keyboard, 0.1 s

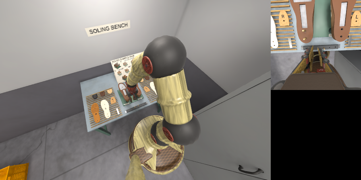R -28 794 389, 0 100 0, 91 0 41, 18. Base. Camera 955, 0 85 53, 100 0 0

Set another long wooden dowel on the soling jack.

> d5 f19 s4
